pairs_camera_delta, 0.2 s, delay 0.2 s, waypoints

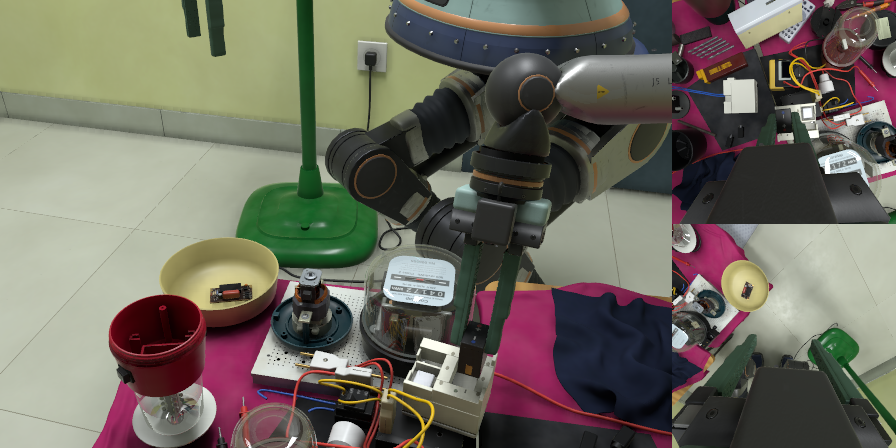R -172 -247 858, 0 83 55, -50 -48 72, 80. L 133 106 619, -14 97 21, -91 -21 36, 21. Camera 586, 0 -83 -55

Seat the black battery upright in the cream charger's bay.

R: position x=+0 y=+0 z=-1 | L: position x=-1 y=+4 z=+8 rotation rx=+0.0 ry=+0.5 rz=+0.4 grip=-21
